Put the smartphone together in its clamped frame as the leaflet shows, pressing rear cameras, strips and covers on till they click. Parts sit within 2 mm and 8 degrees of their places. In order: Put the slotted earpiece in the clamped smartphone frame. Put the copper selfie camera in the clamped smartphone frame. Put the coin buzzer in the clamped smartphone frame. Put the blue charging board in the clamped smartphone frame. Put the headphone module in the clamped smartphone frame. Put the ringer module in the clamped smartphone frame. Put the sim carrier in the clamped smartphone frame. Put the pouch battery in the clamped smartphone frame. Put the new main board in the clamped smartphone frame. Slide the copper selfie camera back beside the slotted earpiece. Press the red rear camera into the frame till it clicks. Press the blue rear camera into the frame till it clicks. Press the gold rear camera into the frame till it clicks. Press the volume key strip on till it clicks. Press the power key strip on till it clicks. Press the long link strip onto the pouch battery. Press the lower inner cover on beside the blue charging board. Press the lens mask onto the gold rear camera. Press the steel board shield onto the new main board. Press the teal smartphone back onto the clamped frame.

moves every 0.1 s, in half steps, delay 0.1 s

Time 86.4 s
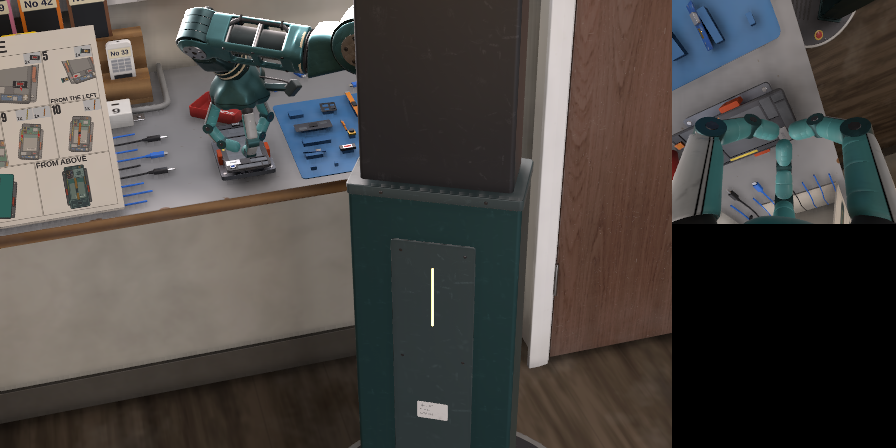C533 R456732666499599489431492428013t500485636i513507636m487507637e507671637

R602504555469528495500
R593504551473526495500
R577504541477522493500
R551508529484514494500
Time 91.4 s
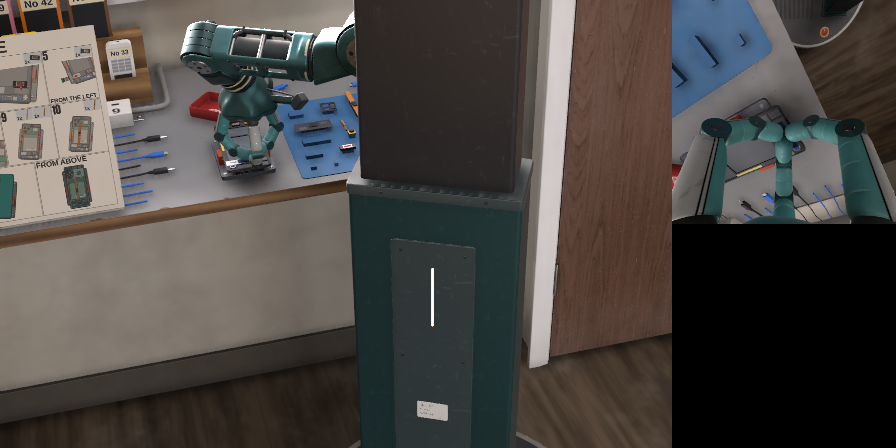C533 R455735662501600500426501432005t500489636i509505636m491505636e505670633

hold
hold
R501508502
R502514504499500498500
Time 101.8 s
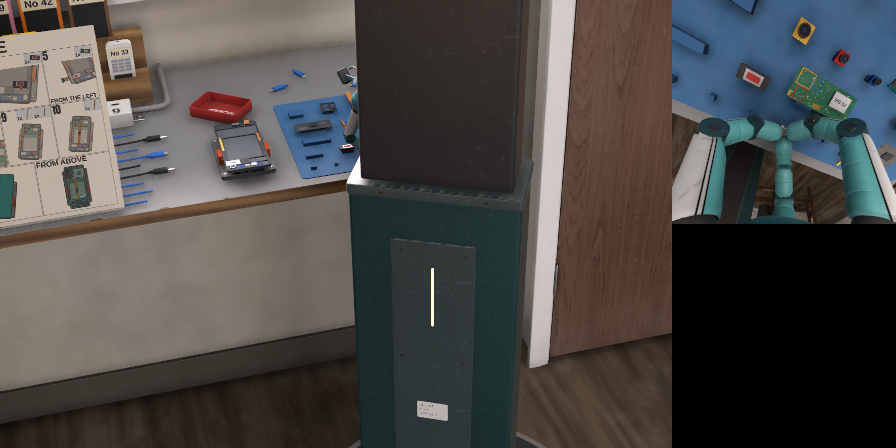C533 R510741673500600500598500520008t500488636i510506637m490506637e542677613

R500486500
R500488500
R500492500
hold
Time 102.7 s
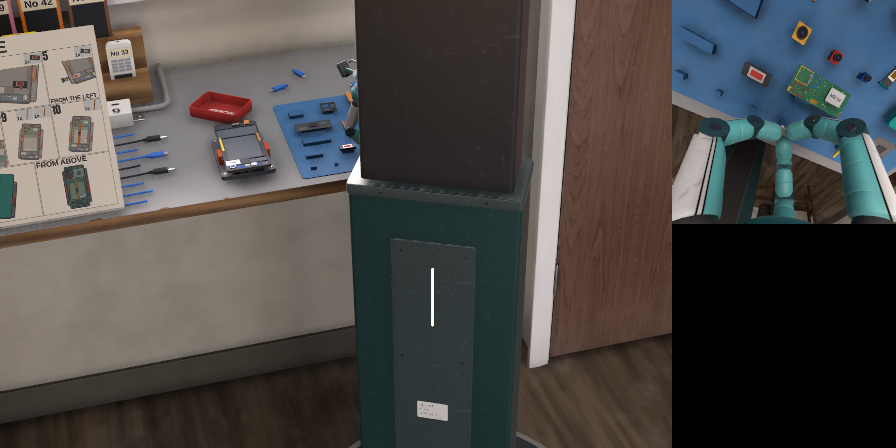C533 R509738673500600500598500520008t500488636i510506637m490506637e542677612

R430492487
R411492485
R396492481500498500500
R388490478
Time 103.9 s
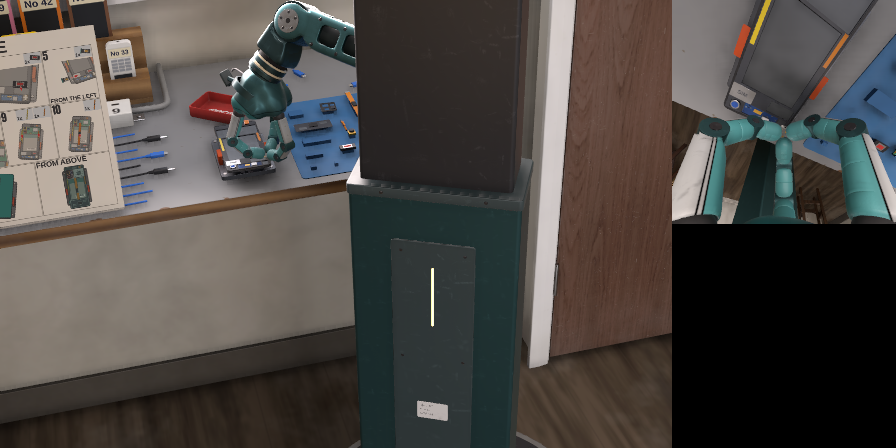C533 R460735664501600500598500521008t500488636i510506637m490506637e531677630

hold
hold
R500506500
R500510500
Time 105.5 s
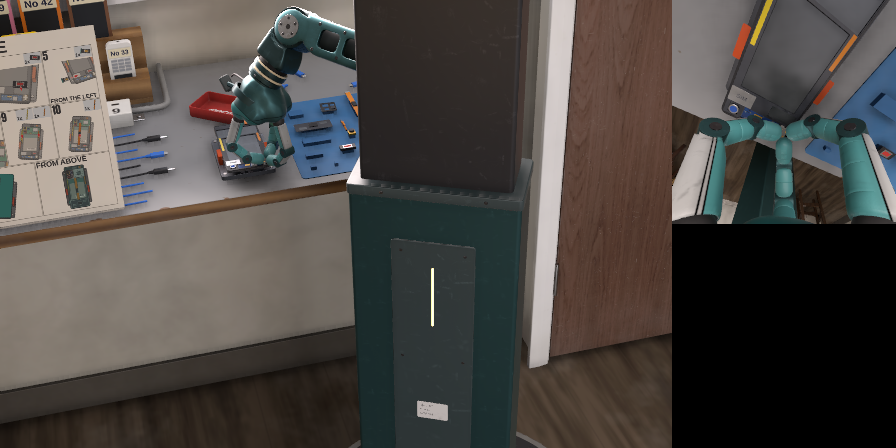C533 R460737664500600500597500522008t500488636i510506637m490506637e531677629

hold
Rt500504497i495497496m506496496
Rt500501499i498499499m502499499
Rt500499500i501500500m499500500
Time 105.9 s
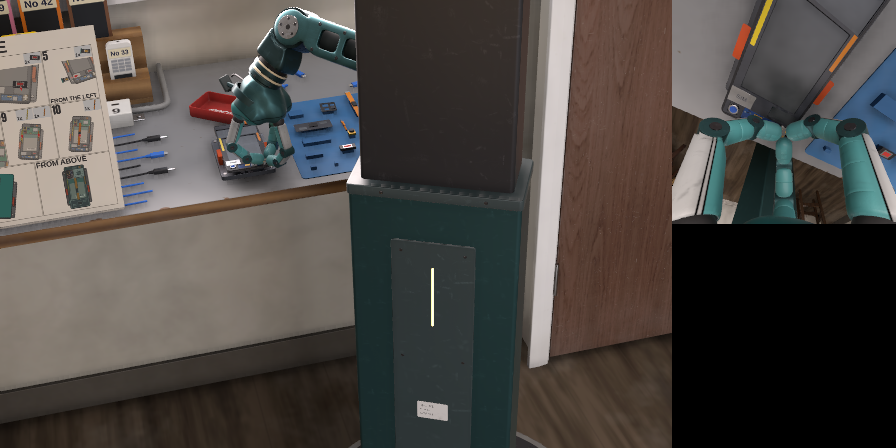C533 R460737664500600500597500522008t500488636i510506637m489506637e531677630

Rt500498500i501501500m499501500
Rt500497500i502501500m498501500
Rt500498500i502501500
R499500498
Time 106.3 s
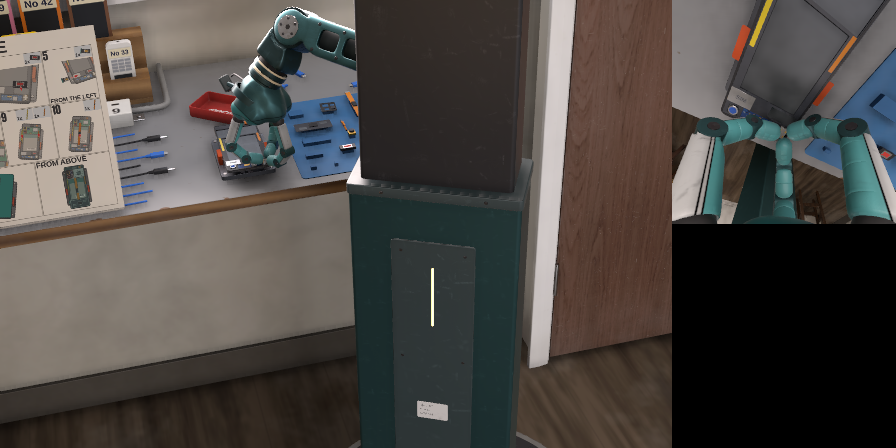C533 R460737664500600500598500522012t500486636i512507637m488507637e531677630

Rt500499501
R499496498
R500486500
R500476500
R501472502
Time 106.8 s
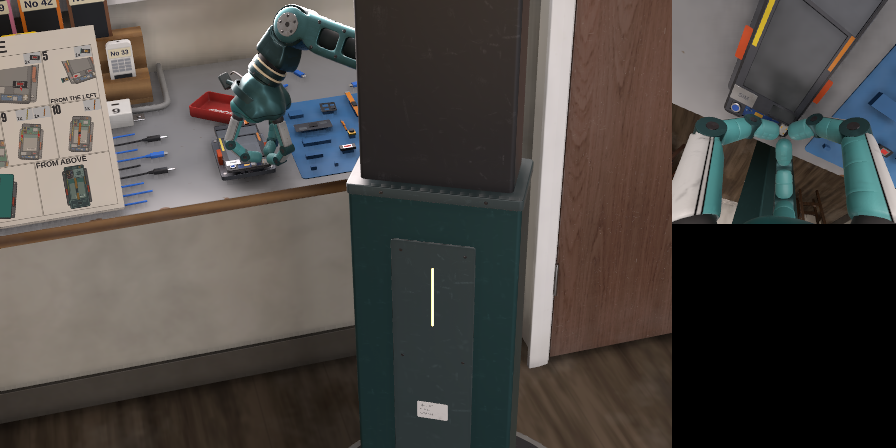C533 R460736664500600500597500522012t500485637i512507637m488507637e531677630

R502472499
R500482500
hold
hold
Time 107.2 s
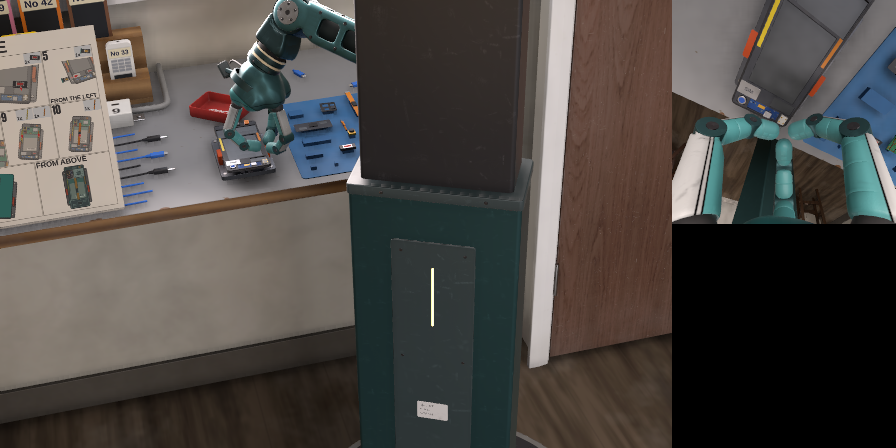C533 R460731664500600500597500522012t500485637i512507637m488507637e531677630

R500500500
R503500501t500498500i502501500m498501500
R518500509t500496500i504502500m496502500
R537500518
R559500527
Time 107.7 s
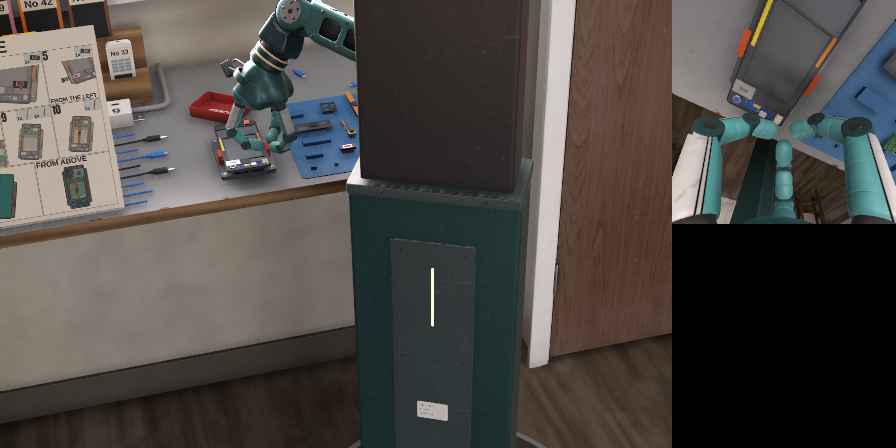C533 R464731666500600500598500522019t500482637i515509637m485509637e533678629

R577502536
R589502542
R592502544
R583500540
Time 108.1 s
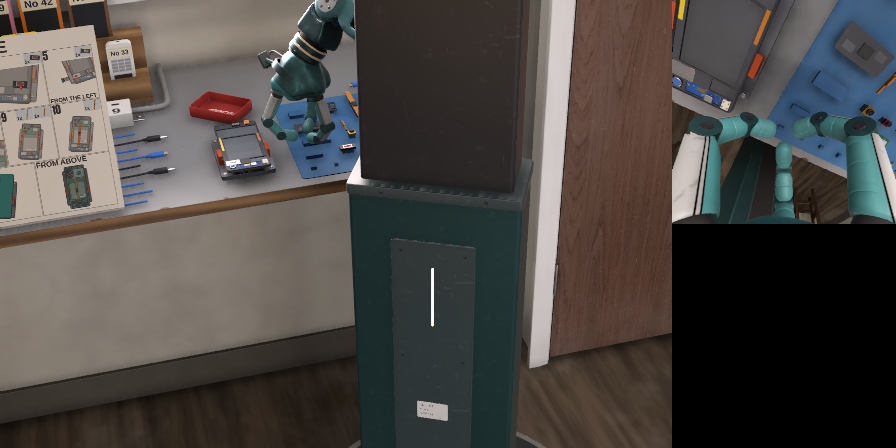C533 R481731674499600500598501522021t500481637i516509637m484509637e538678625

R569502533499500498500
R546510522
R526516512
R512510506
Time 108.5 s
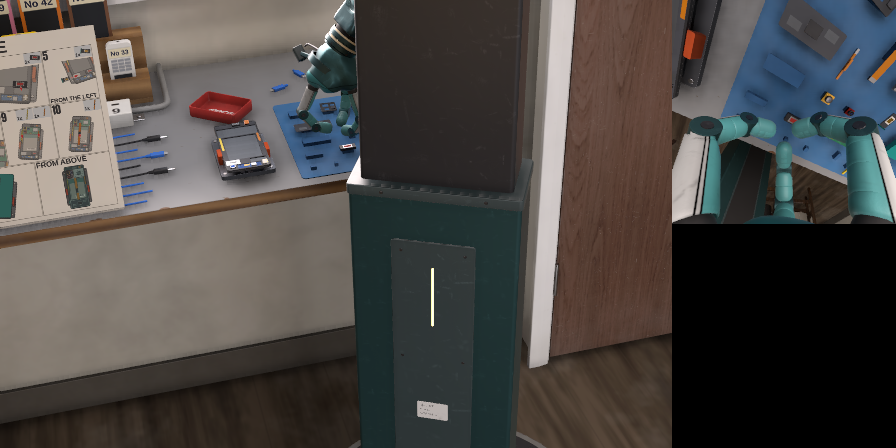C533 R492732679499600499598501522021t500481637i516509637m484509637e539678624

hold
hold
R500500500
R500502500
R500514500
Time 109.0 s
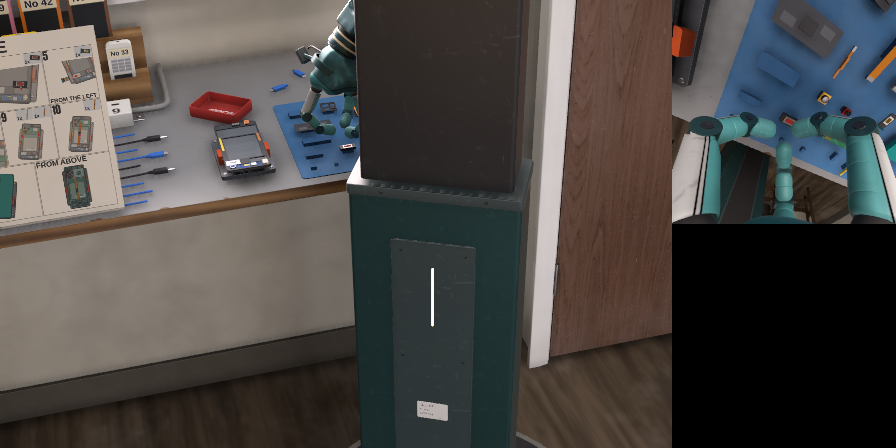C533 R493733679500600500597500522021t500481637i516509637m484509637e539678624

R500528500
R499532498502502499500
R499528498
R500522500
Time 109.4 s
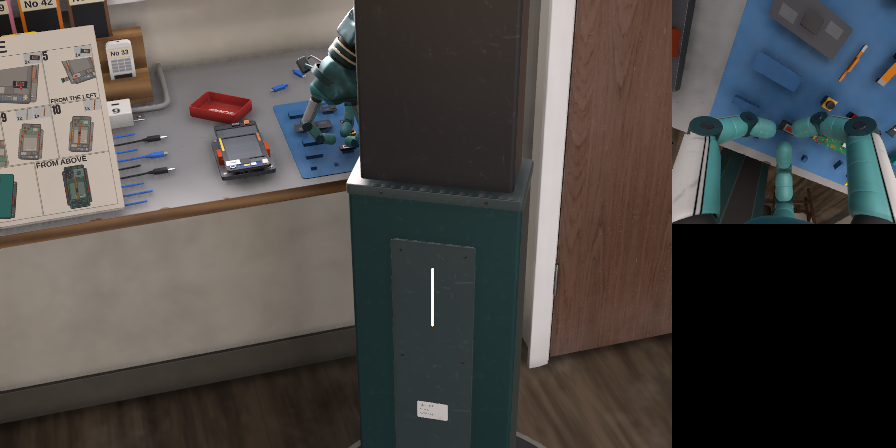C533 R493739679501600500598499521021t500481637i516509637m484509637e539678624

R500514500
R500506500
R500504500
hold
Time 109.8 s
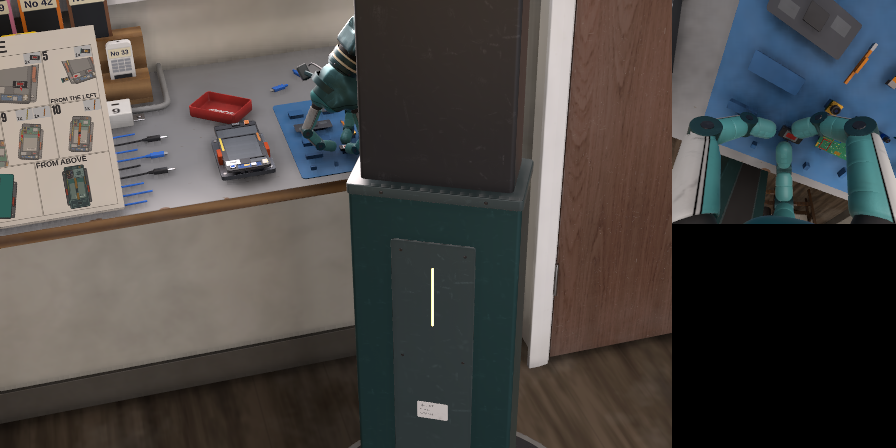C533 R493741679500600500598499521021t500481637i516509637m484509637e539678624

hold
Rt500504500i497498500m503498500
Rt500506500i495497500m505497500
hold
Rt500505500i495497500m505497500
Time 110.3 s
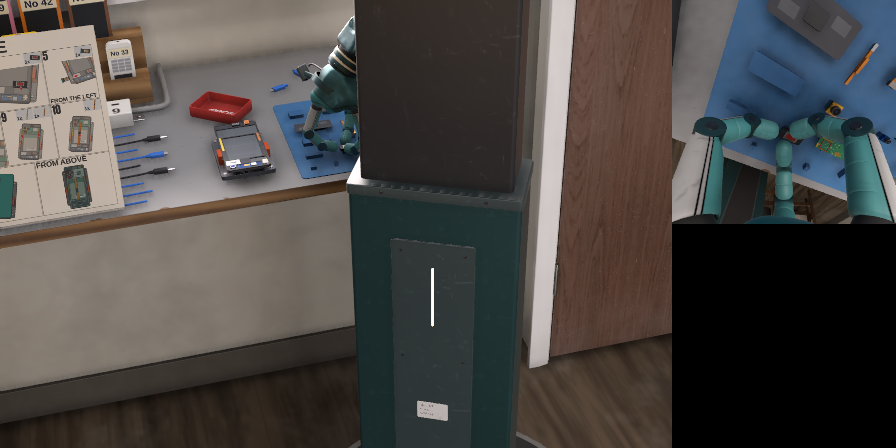C533 R492741679500600500598500521014t500486637i514508637m486508638e539678624

Rt500500499i498499498m503498497
Rt500501498i495497496m505497495
Ri495497495m506497495
hold
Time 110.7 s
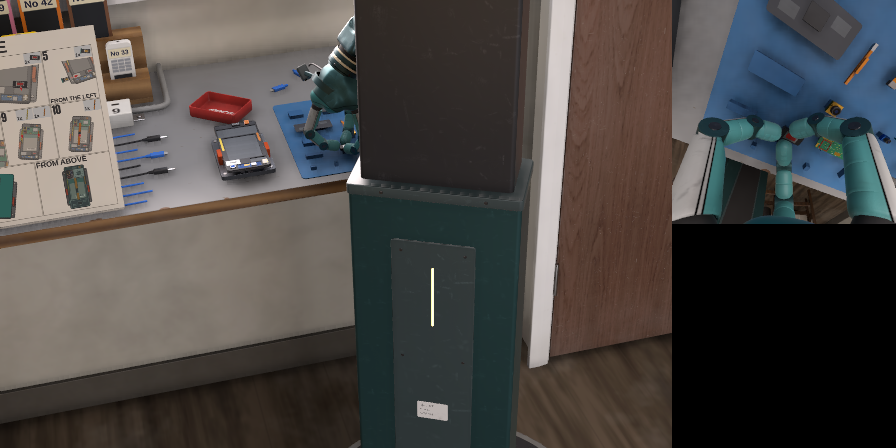C533 R493741679500600500598499521013t500488635i514508638m487508637e539678624

hold
hold
hold
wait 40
R500496500
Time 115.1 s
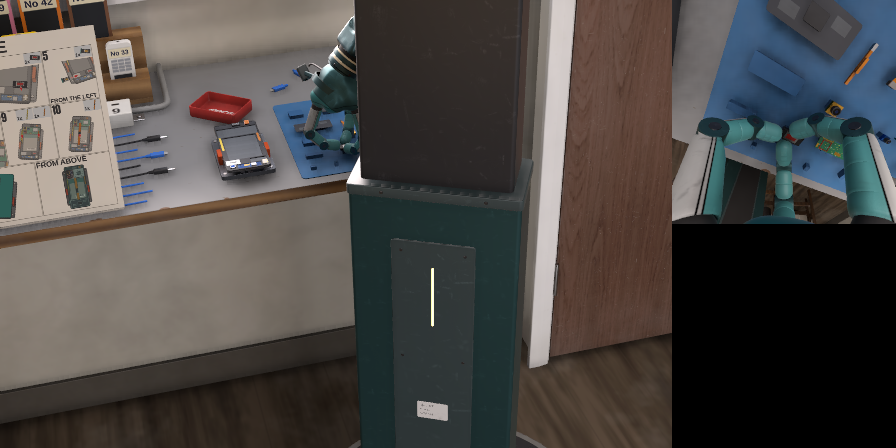C533 R493741679500600500598500521012t500488635i514508637m487508637e539678624

R500494500
R500490500
R500488500
R500486500
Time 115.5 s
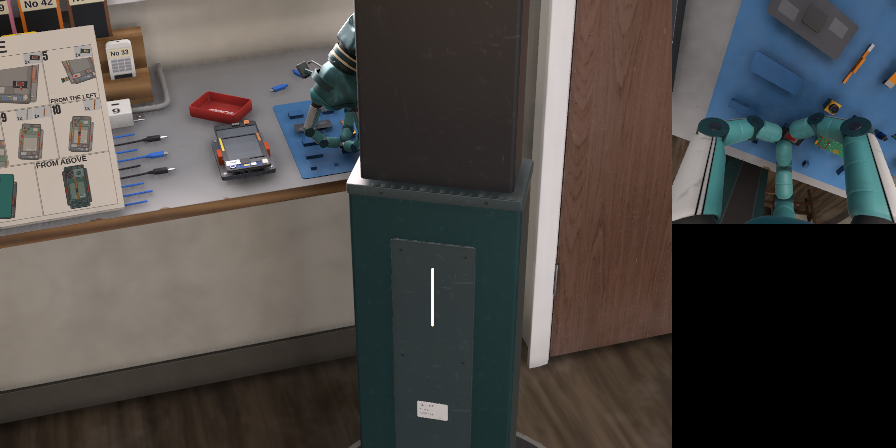C533 R492740679500600500598500521012t500488635i514508637m487508637e539678624

R500488500
hold
hold
hold
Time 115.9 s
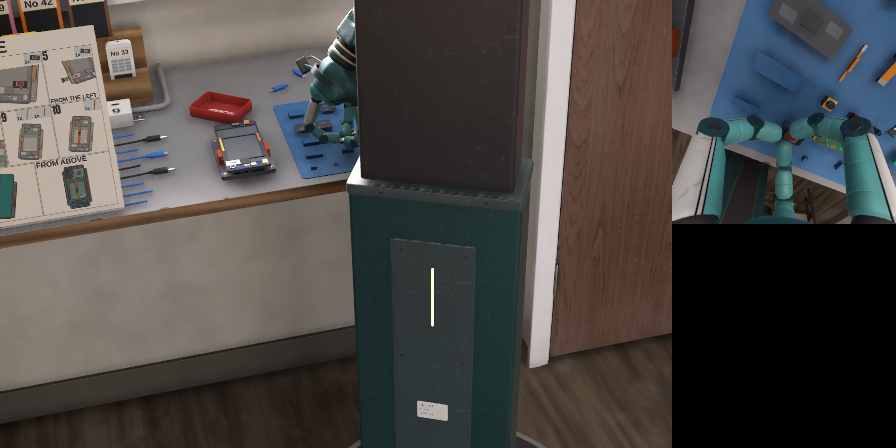C533 R492738679500600500598500521012t500488635i514508637m487508637e539678624

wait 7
R484496494498500501500
R466492490497500499500t500502499i492496495m508496495
R448490483496500497500i492495494m508495494
R431492477494502496500t500502499
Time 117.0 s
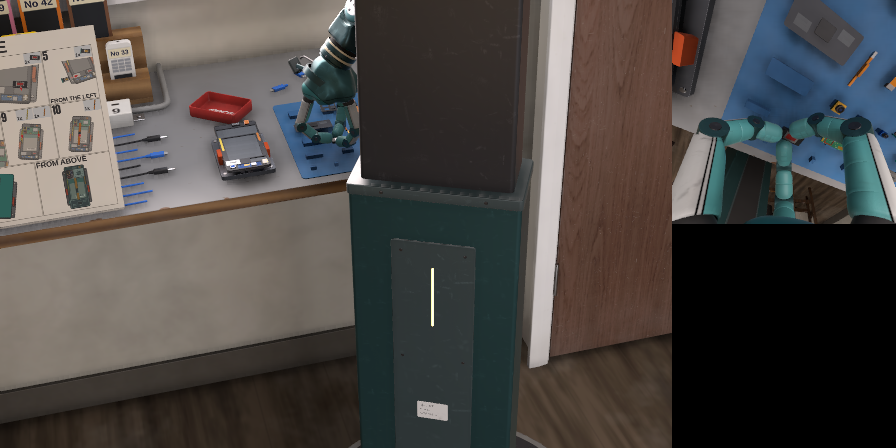C533 R486737677501600499598499521012t500489634i514508637m486508637e538678626

R416492474492502497500
R408490471491502495500
R408490471492502497500
R414490473494502496500
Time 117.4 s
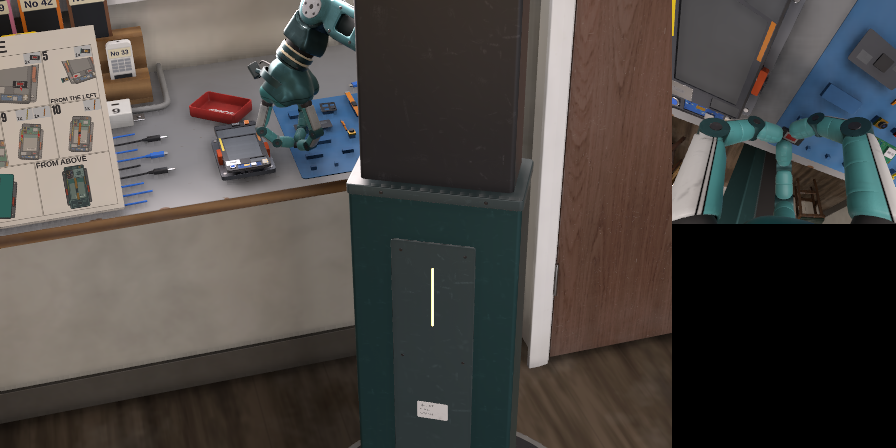C533 R468735671505600493598497520012t500489634i514508637m486508637e530677633

R427492477495502498500
R442494481495502498500
R463500487
R480506494
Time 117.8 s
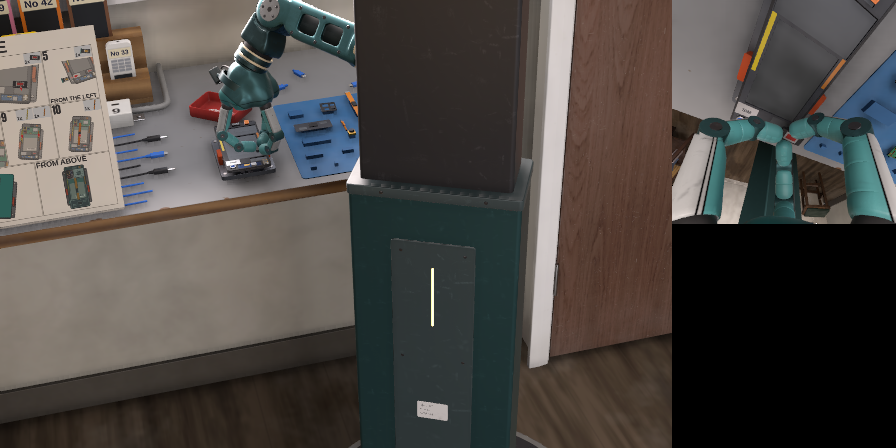C533 R455734667507599490598495519012t500489634i514508637m486508637e521675637

R493506499498500501500
hold
R500500500
hold
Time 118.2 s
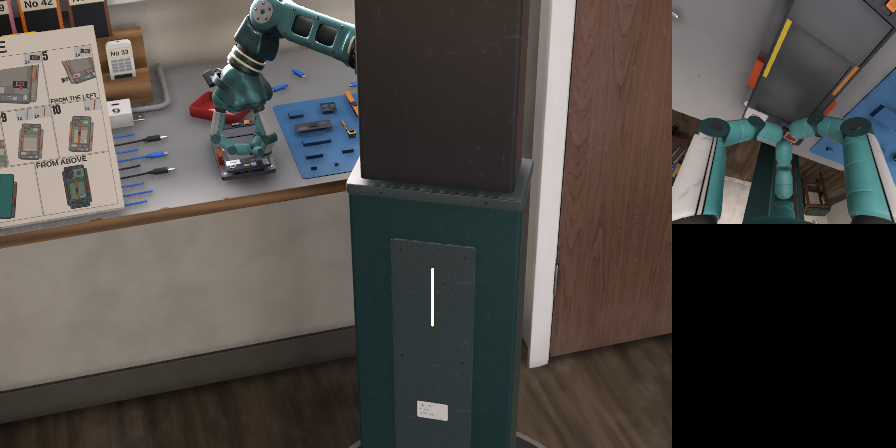C533 R454735667507599489598495519012t500489634i514508637m486508637e520675638

R502502499
R502506499
R502510499502500499500
R502510499
R502508499
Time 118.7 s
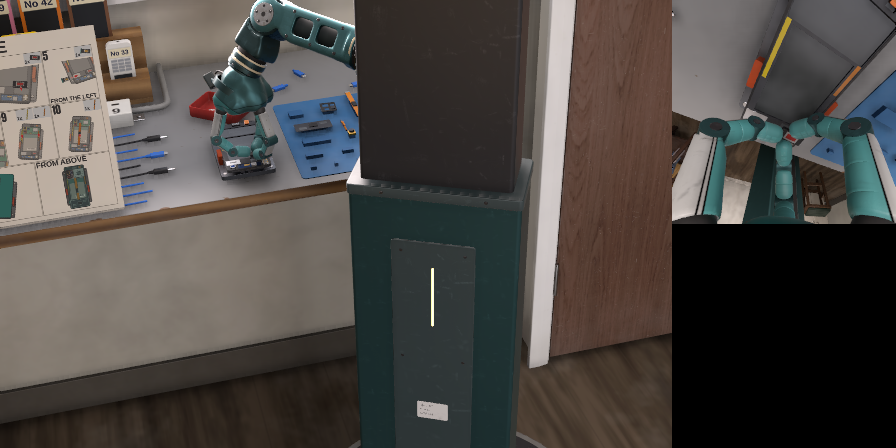C533 R454736667507599490598495519012t500489634i514508637m486508637e521675637

hold
R499502498
R498502501
R499502503
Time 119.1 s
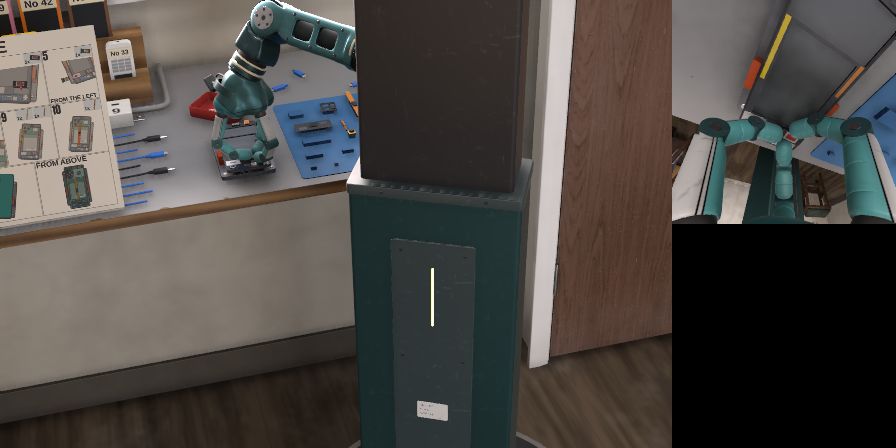C533 R455737667507599490598495519012t500489634i514508637m486508637e521675637

hold
R496500502
R496502500
hold
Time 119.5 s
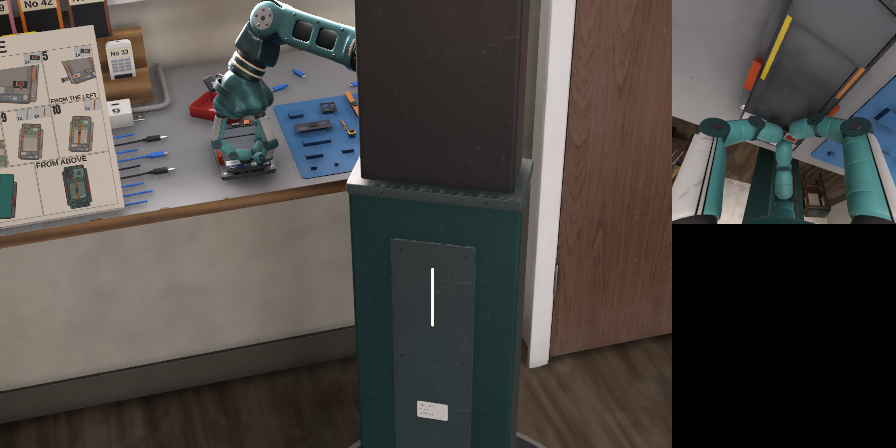C533 R454737667507599490598495519012t500489634i514508637m486508637e520675637

hold
Rt500501499i494497496m507496495
Rt500500499i498499499m502499499
Rt500499500i501500500m499500500
Rt500498500i501501500m499501500
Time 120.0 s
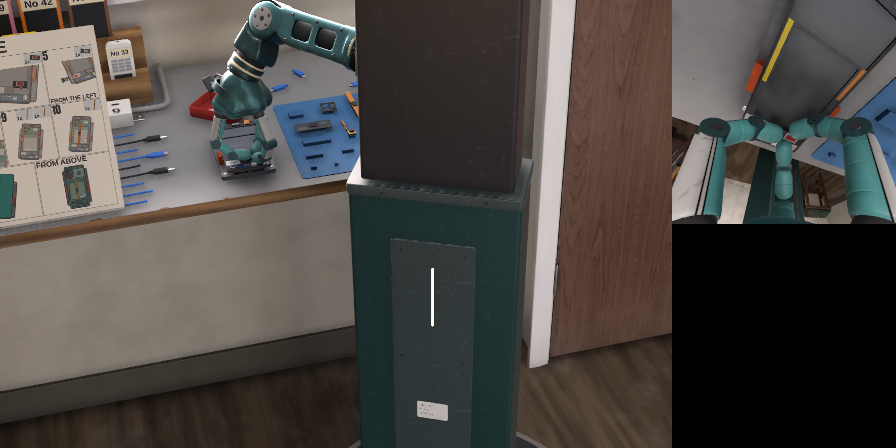C533 R454737667507599490598495519012t500489634i514508637m486508637e520675638

Rt500497501i502501500m498501500
Rt500497500i503502500m497502500
hold
Rm497502501
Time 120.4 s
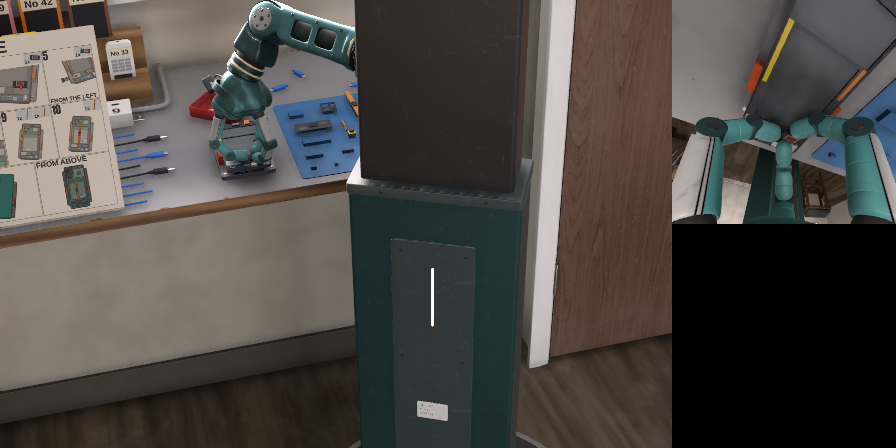C533 R454738667507599490598495519017t500486634i516509637m485509637e520675638

Ri500500501m497502501
R500498500i499500500
R499496498
R499486498
R500476500t500498502m501499500
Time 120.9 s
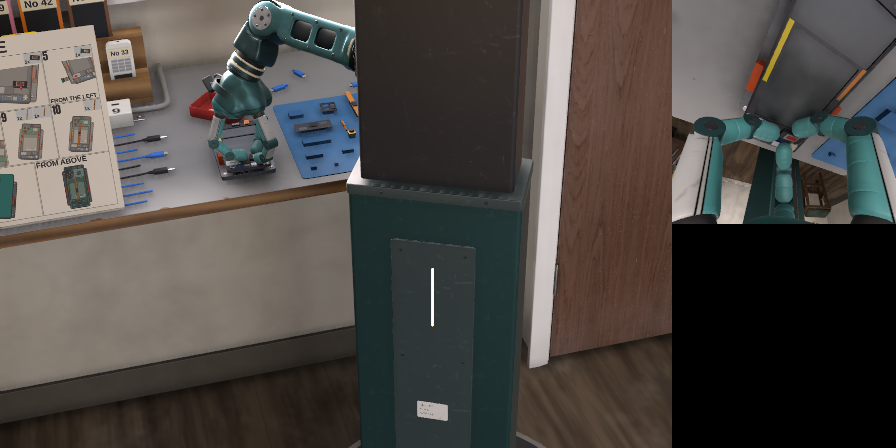C533 R454737667507599490598495519020t500486634i516509637m482511637e520675637

R501470502t500497502m502499500
R500472500m503499499
R500482500t500498501
hold
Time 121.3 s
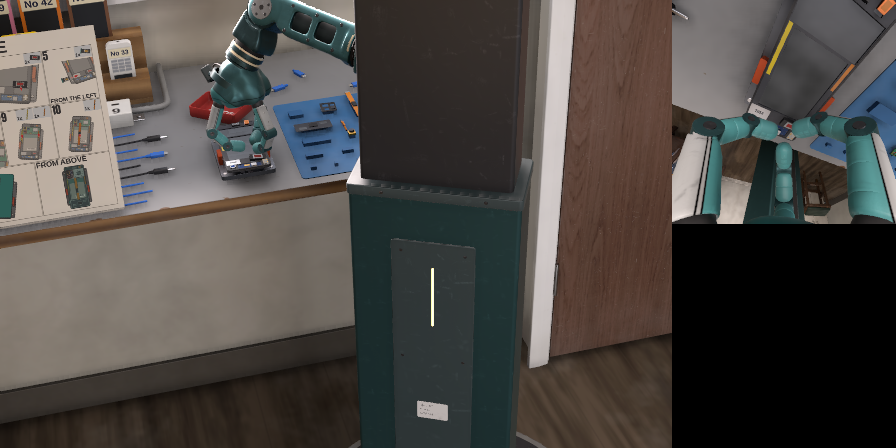C533 R454731667507599490598495519020t500483636i516509637m483510637e520675637

hold
hold
R506512499514496491500t500497500i501501500m498501500
R513522500525494483500
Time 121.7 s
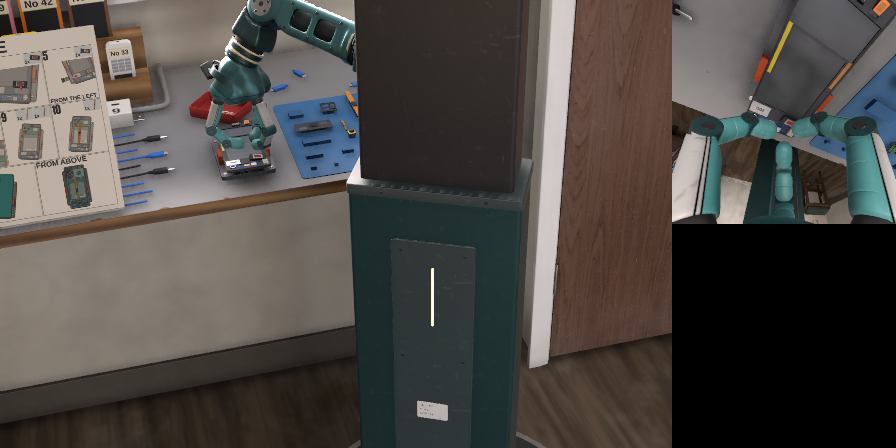C533 R454731667508599491598494519020t500482636i516509637m484509637e520675637

R511526499522494485500t500498500
R506522499512496492500
R503514501
R504506500
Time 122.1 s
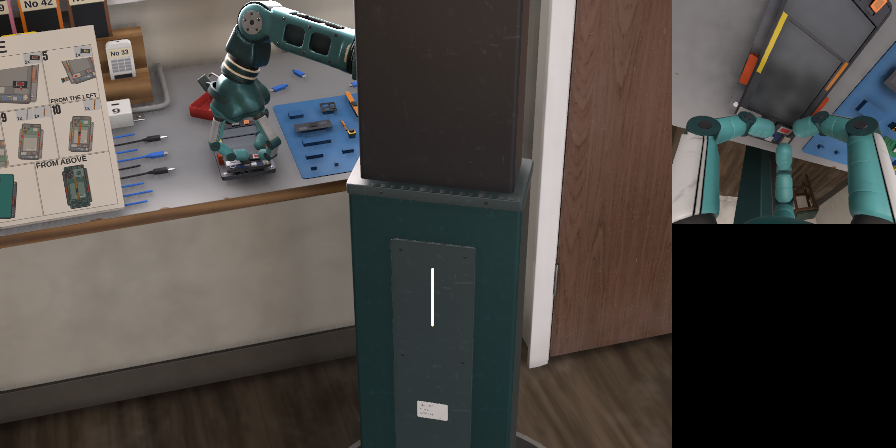C533 R456736667517599504596483521024t500480636i517510637m482510637e520675635

R505502502
R507500501
R507500501
hold
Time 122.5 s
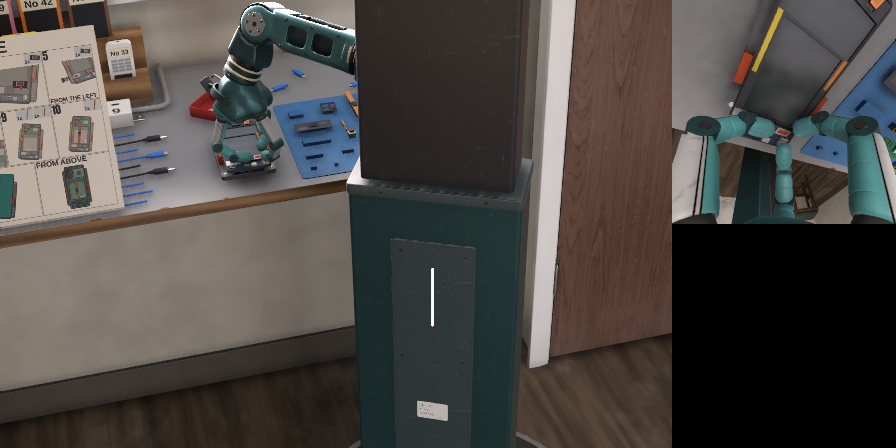C533 R457736668516599504596483522024t500479637i517510637m482510637e521675635

hold
R503500501
R500496500
R497494499498498501500
R499492498489480505500t500502499
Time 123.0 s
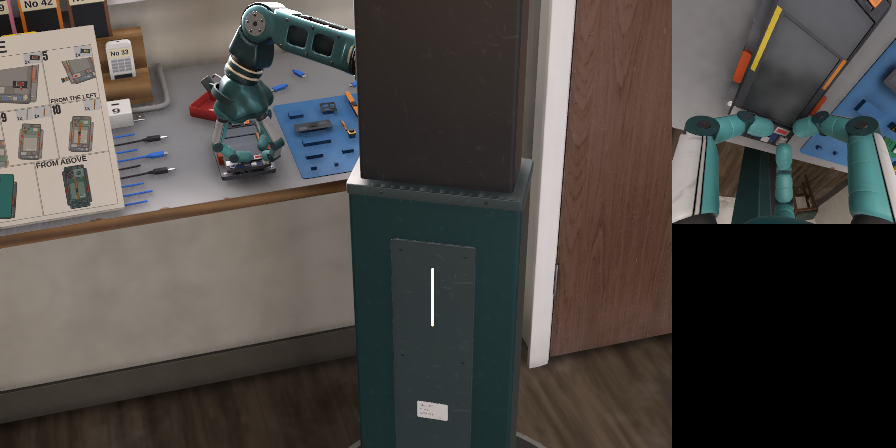C533 R457736668517599504596483522025t500479637i517510637m482510637e521675635

R501490497478460510500
R501492497468442517500
R500496496466436521500t500500501
R499506498475452517500
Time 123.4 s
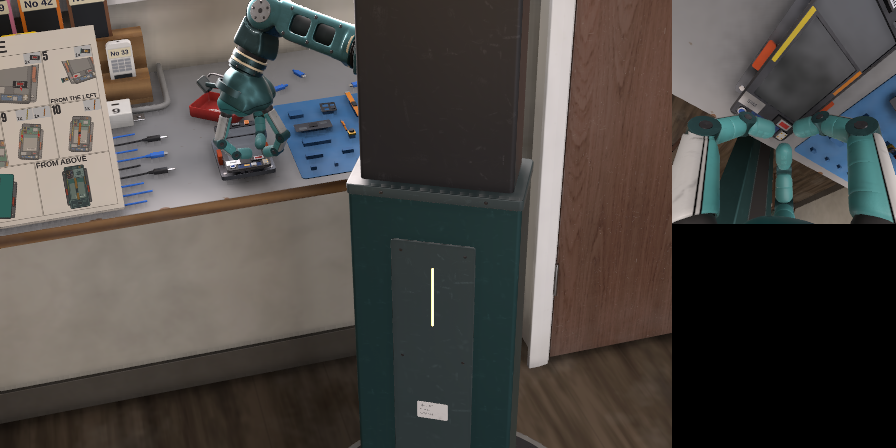C533 R457735667510599494588494547024t500480636i517510637m482510637e520674639

R499514498487472511500
R501512497495488504500
R502504495
R502500495
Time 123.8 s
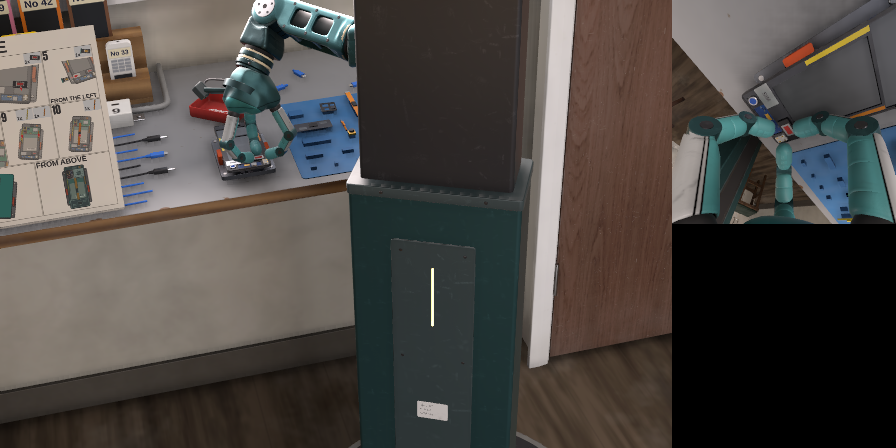C533 R457736666504599484574508567024t500480637i517510637m482510637e517673643

R502500495
R502500495
Ri500500499
hold
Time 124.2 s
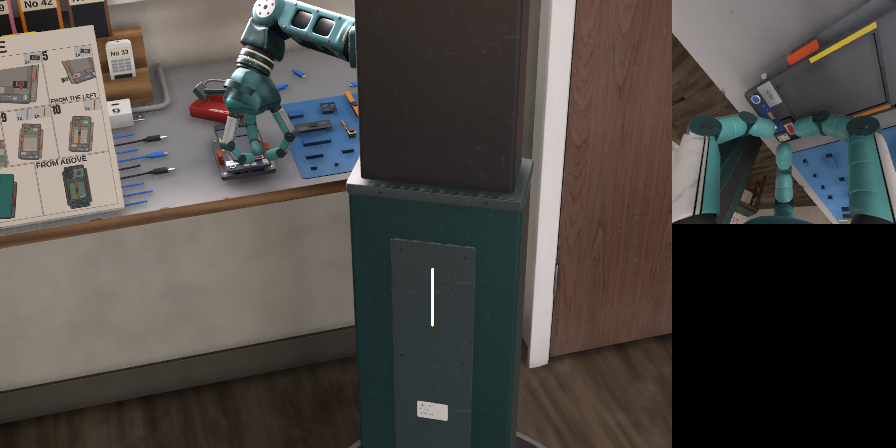C533 R457736665504599484574508567025t500480637i519511637m482510637e517673643

R501500497
R500496500i498499499
R499492503
R498484505508500503500
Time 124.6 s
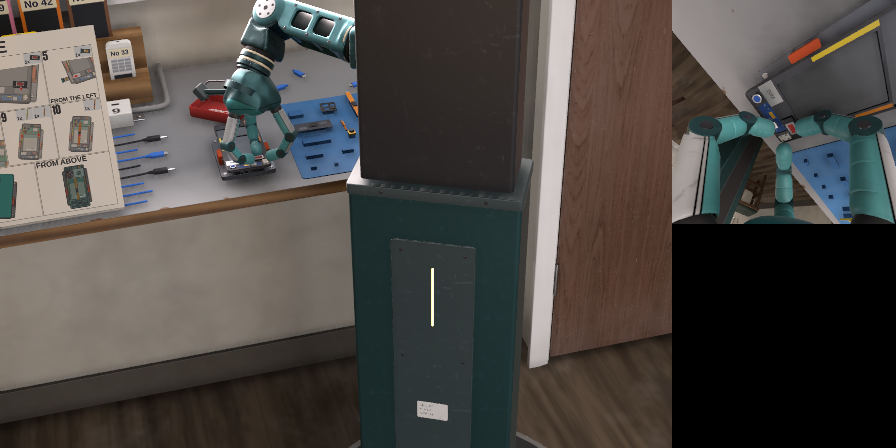C533 R457736665504599484574508567025t500480637i519511637m482510637e517673643

R499476507515500504500t500500499
R499474507522502505500
R500478509524502504500
R498488505515500504500
